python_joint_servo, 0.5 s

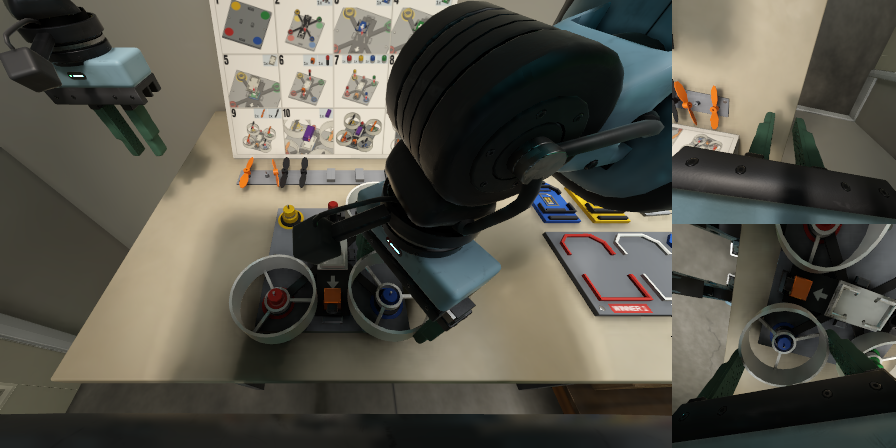R joints 145 26 -89 128 -69 86 -19, 342 -64 53, -1 1 -100, 86 50 0, 99. L joints 150 48 -101 92 107 -98 43, 550 291 101, 0 0 -100, 1 100 0, 24. Torso joints 275. Base. Head 0 52. Camera 228 0 318, 62 0 -79, 0 -100 0
right.servo_j([2.531, 0.461, -1.547, 2.241, -1.211, 1.506, -0.326])
right.gripper.move(0.099)
left.servo_j([2.620, 0.834, -1.755, 1.598, 1.866, -1.706, 0.749])
left.gripper.move(0.024)
torso.move(0.275)
base.move(0.000, 0.000, 0.000)
head.move(0.002, 0.906)

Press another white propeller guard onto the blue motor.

right.servo_j([2.521, 0.464, -1.557, 2.247, -1.227, 1.501, -0.325])
right.gripper.move(0.089)
